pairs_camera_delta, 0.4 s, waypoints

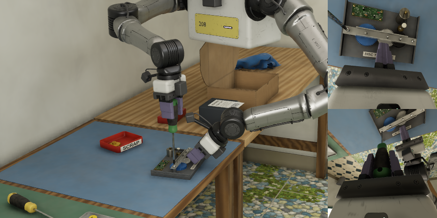R 24 9 1575, 8 95 29, 59 -28 76, 32. L 92 148 1680, -63 61 47, 36 -31 88, 0. Base. Camera 707, -5 -95 -31

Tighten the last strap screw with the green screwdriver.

R: position x=+1 y=+0 z=+3 rotation rx=-2.7 ry=-49.7 rz=-16.5 grip=-32 | L: position x=+2 y=+5 z=+4 rotation rx=-0.2 ry=+0.2 rz=-0.3 grip=+1 | base forward=+0 left=+0 turn_left=+0.0
